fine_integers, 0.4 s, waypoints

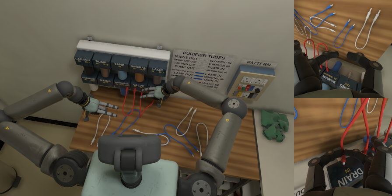R 626 -4 211, 19 44 -88, -3 90 44, 0, tips 0 -9 130, 23 77 145, 0 9 131, -23 78 146. L 447 267 252, 14 -37 -92, 0 93 -37, 17, tips 0 18 129, 23 -102 129, 0 -17 130, -23 -102 129. Base. Camera -131 -68 1329, 56 8 -83, 16 -99 2
62605,-354,21074,156,28734,6705,37,0,-928,12963,2303,7704,14497,0,879,13147,-2303,7761,14555,44702,26667,25163,-382,29485,-5716,1749,0,1812,12881,2303,-10223,12923,0,-1708,13047,-2303,-10232,12938,0,0,0

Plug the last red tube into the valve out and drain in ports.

63466,-840,22314,-309,28665,6653,0,0,862,11589,2303,7804,14497,0,-1821,10959,-2303,7781,14568,44716,26651,25166,-383,29489,-5707,1767,0,1838,12887,2303,-10163,12976,0,-1666,13041,-2303,-10194,12977,14,12,1
